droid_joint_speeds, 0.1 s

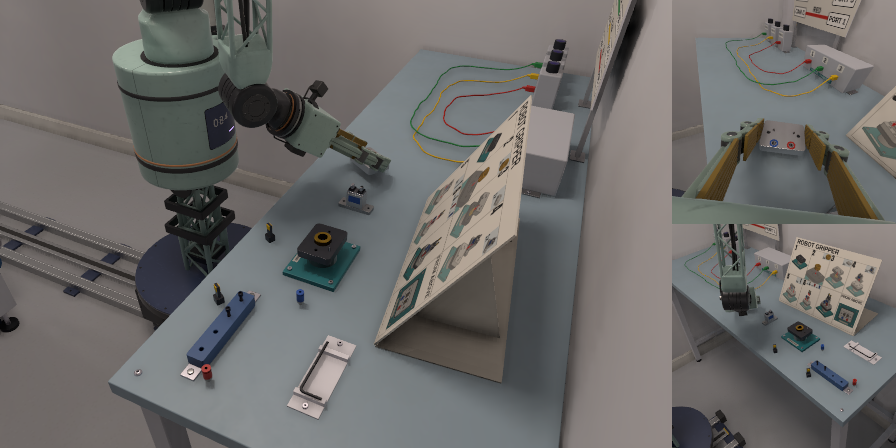R joints 38 50 136 90 55 -7, 595 -89 54, 45 68 -58, 83 -56 0, 79. Torso joints 159. Camera 928 -1038 629, -31 73 -61, 91 41 2

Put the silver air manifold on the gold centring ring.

[0.25, -0.24, 0.08, 0.18, 0.01, 0.20, 0.60, 0.000]
